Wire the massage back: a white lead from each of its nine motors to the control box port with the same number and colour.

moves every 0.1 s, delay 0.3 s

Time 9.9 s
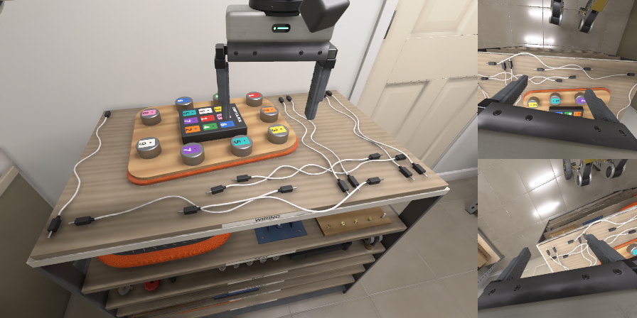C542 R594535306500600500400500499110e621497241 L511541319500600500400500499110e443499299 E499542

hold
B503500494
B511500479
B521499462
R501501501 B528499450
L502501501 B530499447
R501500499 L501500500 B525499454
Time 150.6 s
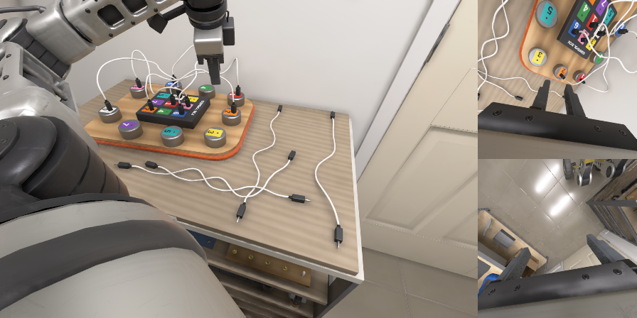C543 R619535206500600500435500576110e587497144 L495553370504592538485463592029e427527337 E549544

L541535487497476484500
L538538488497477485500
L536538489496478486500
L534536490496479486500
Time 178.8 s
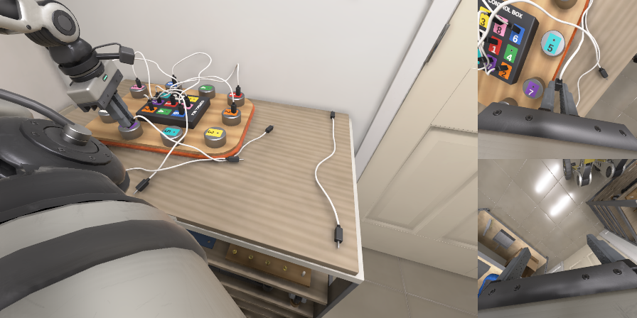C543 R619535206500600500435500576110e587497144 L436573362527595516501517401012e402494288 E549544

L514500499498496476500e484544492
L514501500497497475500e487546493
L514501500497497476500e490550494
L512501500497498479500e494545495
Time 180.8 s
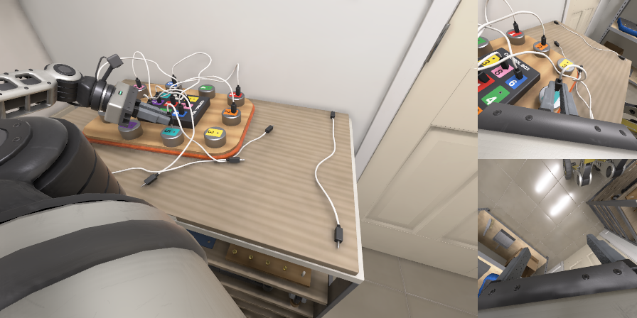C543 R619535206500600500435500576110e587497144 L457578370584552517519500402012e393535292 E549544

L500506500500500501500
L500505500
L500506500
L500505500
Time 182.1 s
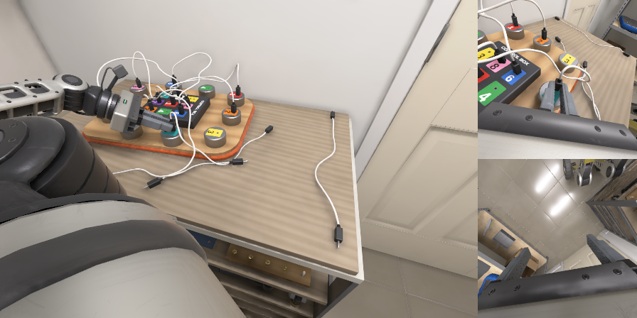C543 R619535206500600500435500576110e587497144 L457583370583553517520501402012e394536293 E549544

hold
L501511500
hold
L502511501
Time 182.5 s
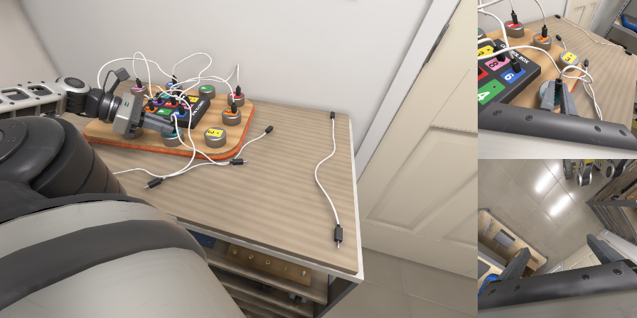C543 R619535206500600500435500576110e587497144 L457584370583553517520501402012e394536294 E549544

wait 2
L501508500499500502500
L500505500499500501500
L500503500499500500500
L500500500500500500500
L500499500500500500500
L499498500
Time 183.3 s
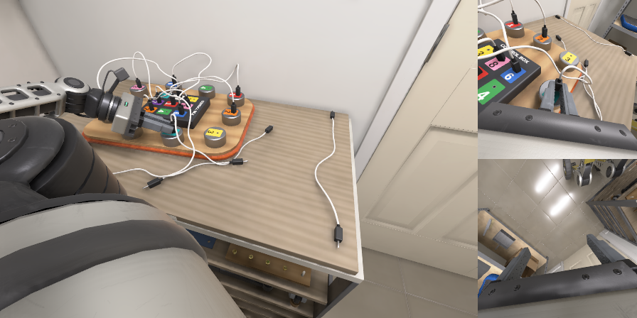C543 R619535206500600500435500576110e587497144 L457584370584552517520500402012e394536294 E549544

L499498500500500499500
hold
hold
L499498500500500500511
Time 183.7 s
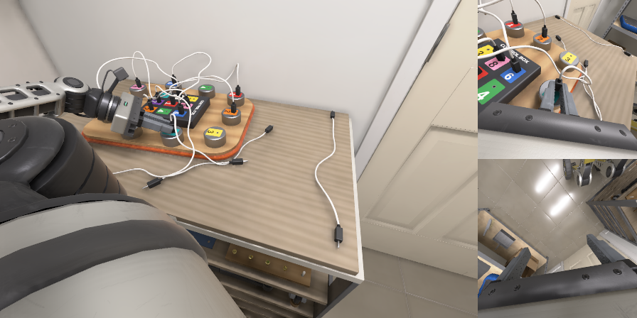C543 R619535206500600500435500576110e587497144 L457584370584552517520500402012e394536293 E549544

hold
hold
hold
L497498499499500504500
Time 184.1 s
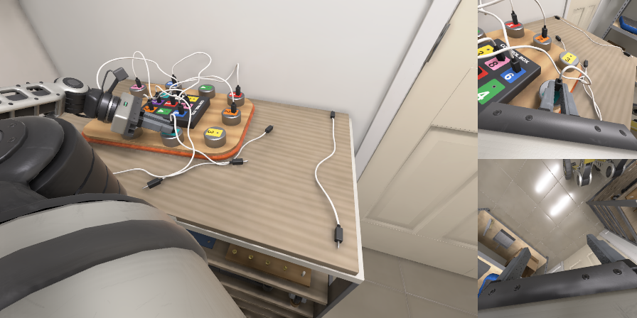C543 R619535206500600500435500576110e587497144 L457583370584552517520500402023e394536293 E549544

L491491498498500512500
L486484496497500519500
L483478496496501522500
L484470496500505524500
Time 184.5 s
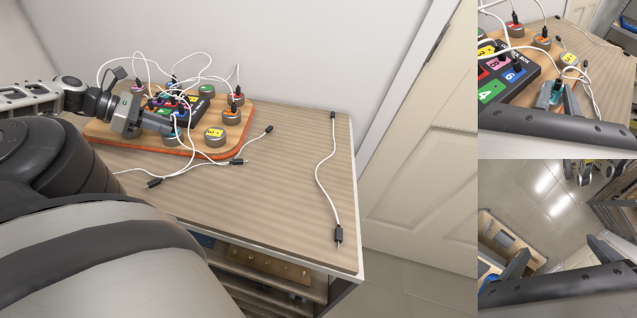C543 R619535206500600500435500576110e587497144 L456583370581556516520500402023e393532293 E549544

L489462497508513525500e504474502
L491459497513520525500
L491463497514525523500
L490472495514528521506
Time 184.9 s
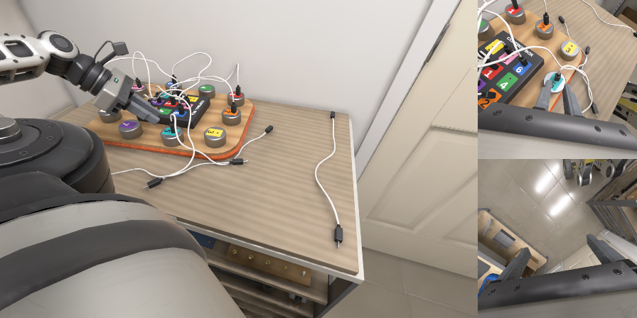C543 R619535206500600500435500576110e587497144 L449571368558580513513506401023e395518293 E549544

L487483494513530520500
L483492493511532518500
L480500491509533517500
L479504490507534516500
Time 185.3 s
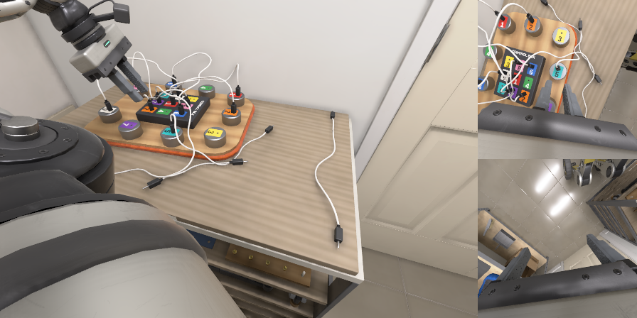C543 R619535206500600500435500576110e587497144 L445557366534593514470525408029e396512293 E549544

L479506490506535516500
L479506491505535516500
L479506491504535516500
L479506491502535516500
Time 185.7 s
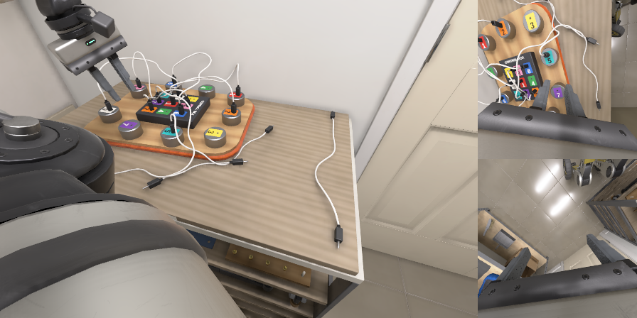C543 R619535206500600500435500576110e587497144 L436557363516598515424522439029e395512290 E549544

L480508491500535516500e498502492
L481510491499535516500
L483512492498535516500
L484513492496535517500
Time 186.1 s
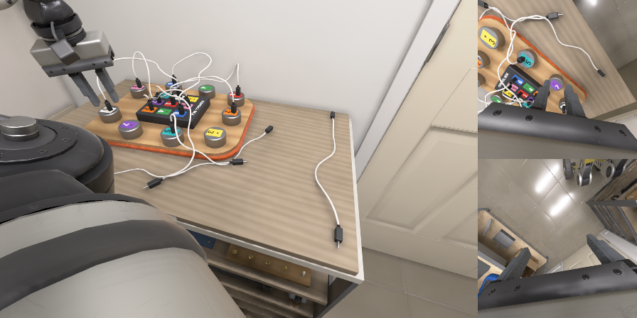C543 R619535206500600500435500576110e587497144 L427560359500599516401502487029e394512286 E549544

L484515493495535517500
L484517494493534516500
L485517493492534516500
L485517493491534516500e501496498
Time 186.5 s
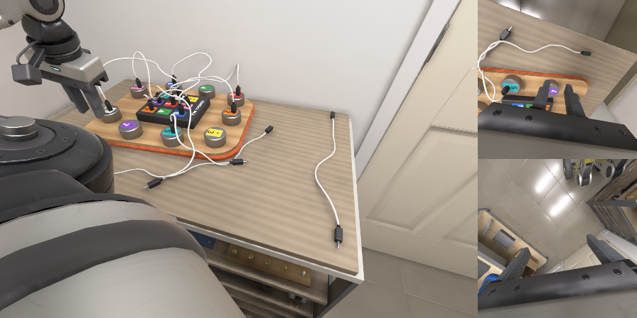C543 R619535206500600500435500576110e587497144 L419565355484597516410479539029e394511283 E549544

L485517493489533516500e502495501
L485517493488533516500e503493502
L485517493486532517500
L485517493485531517500
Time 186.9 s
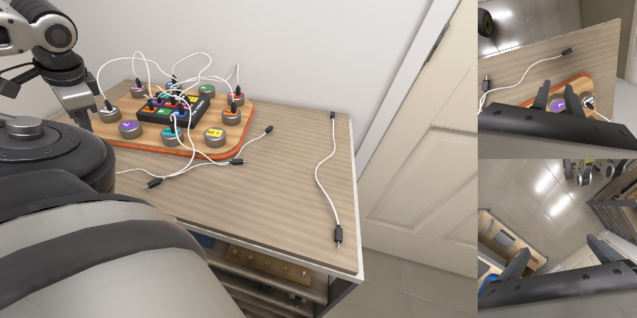C543 R619535206500600500435500576110e587497144 L412573352469594516448469580029e394509282 E549543

L486517493484531516500
L487515494485527514500
L489512495487522511500
L493508497491514508500e502498507
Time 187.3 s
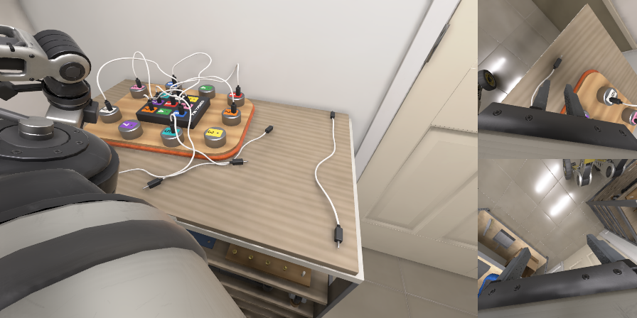C543 R619535206500600500435500576110e587497144 L406580349453587516499481598029e397503285 E549544

L497504499496506504500
hold
hold
hold
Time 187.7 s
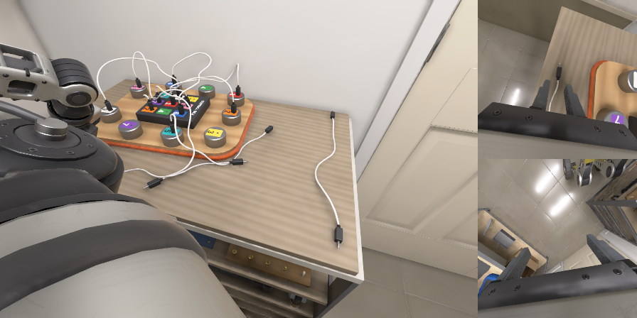C543 R619535206500600500435500576110e587497144 L402585348445582517529500596029e398502288 E549544

L489503504500497500495
L478507508500495500500
L476515509500495499500
L480521508500496499500
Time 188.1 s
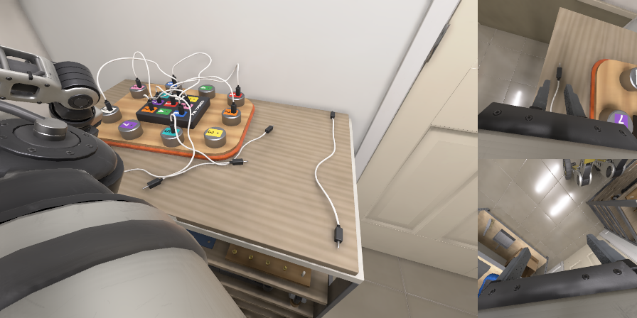C543 R619535206500600500435500576110e587497144 L400586349444582516527500596029e398502289 E549544

L488521505
L496518501
L500515500e499508506
L501512500
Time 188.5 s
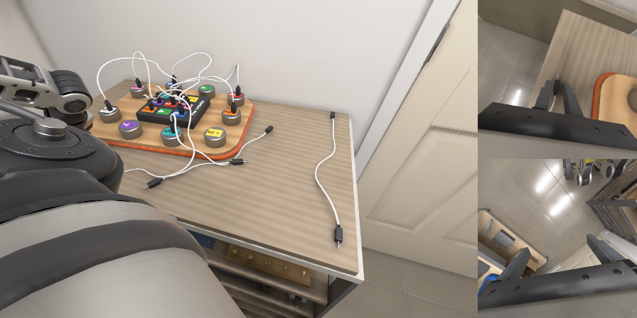C543 R619535206500600500435500576110e587497144 L392593352444582512522500598024e398505293 E549544

L500507500
L500502500500500500476
hold
hold
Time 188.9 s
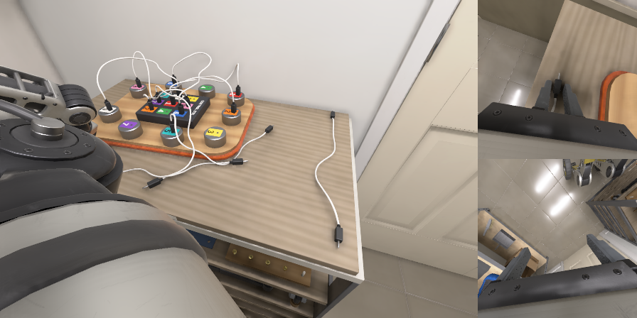C543 R619535206500600500435500576110e587497144 L391598352444582512522500598024e398507295 E549544

hold
L500498500
L501486499501499500500
L505472497502497499500
L516465492504491495500e498491479
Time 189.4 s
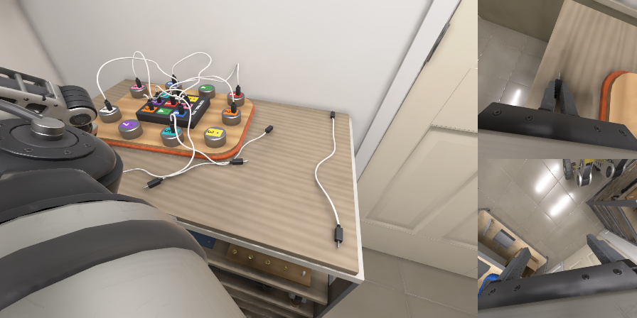C543 R619535206500600500435500576110e587497144 L392598352444582512522500598012e398507295 E549544

L529464488507483490500e497495477
L540465483509476487500e497499479
L547467480509472485500
L552472479508469485500
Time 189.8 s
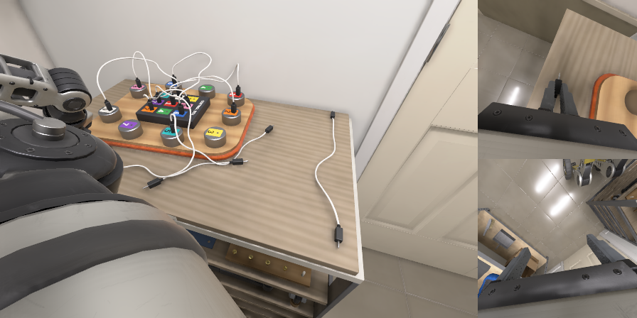C543 R619535206500600500435500576110e587497144 L397587349448585511512494599012e397504286 E549543

L555479480507468485500
L558488482505467485500
L561495483503466486500e499509520
L562500484502466487500e501510526
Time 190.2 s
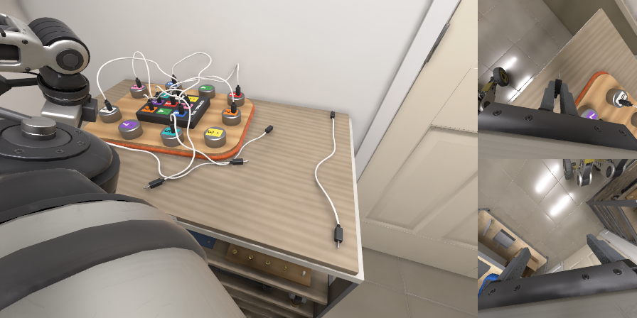C543 R619535206500600500435500576110e587497144 L417573341464593504468483593012e396504282 E549544

L562502484501467488500e504509530
L562503484499466488500
L563503485497466488500
L563503485495466489500
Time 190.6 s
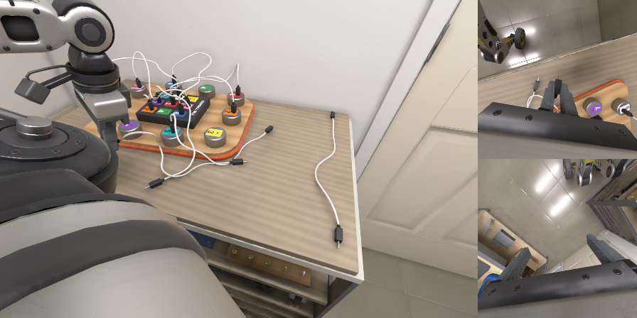C543 R619535206500600500435500576110e587497144 L443571333483598496425490565012e397508292 E549544

L563503484494466490500
L563503484492466491500
L562504485491467491500
L558507486490469492500
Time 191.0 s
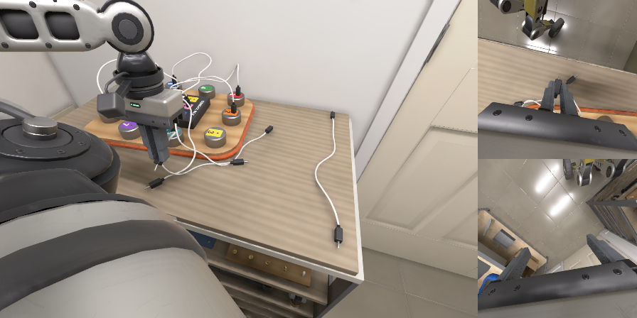C543 R619535206500600500435500576110e587497144 L469572326502599488402505521012e402511308 E549544

L552510487489472493500
L547514490489474494500
L544517491489476495500
L542519492489477496500
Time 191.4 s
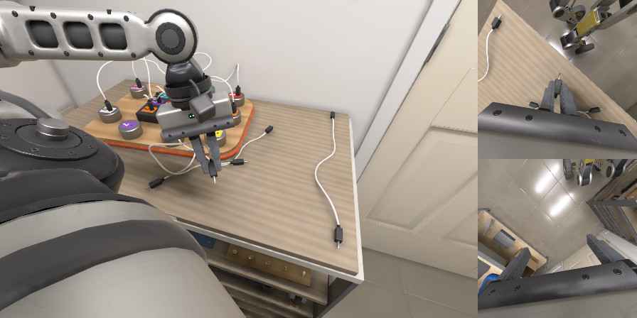C543 R619535206500600500435500576110e587497144 L494574319521596480405515474012e412521325 E549544

L541520492488478496500
L540520492488478496500
L539520492488479497500
L533519493489483498500
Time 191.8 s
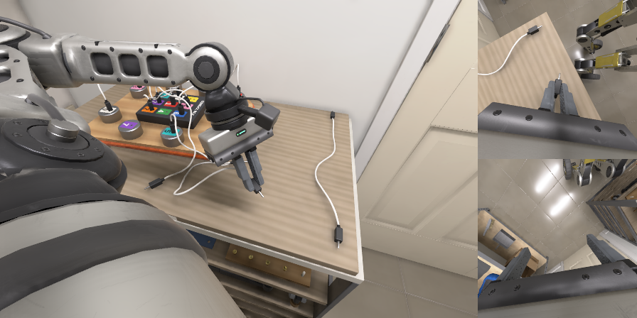C543 R619535206500600500435500576110e587497144 L513581315535590474421513440012e423533334 E549544

L525519495491487498500
L515518497494492498500
L507517499497496499500e505505501
L503515500
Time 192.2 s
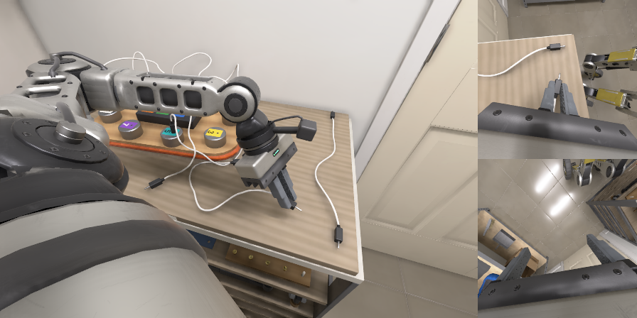C543 R619535206500600500435500576110e587497144 L528590312546584470441503419012e432544339 E549544

L501513500
L499508499
hold
hold
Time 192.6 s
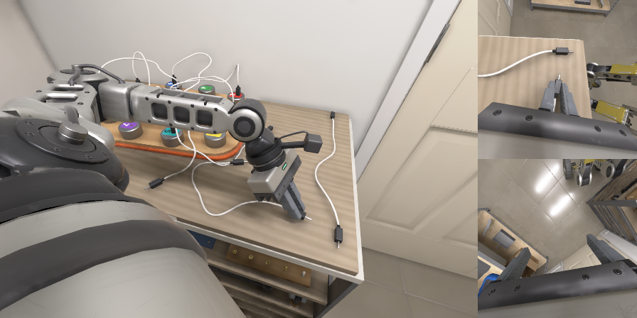C543 R619535206500600500435500576110e587497144 L531597311549582469446500416012e433546339 E549544

hold
L500500500500500500511
hold
hold
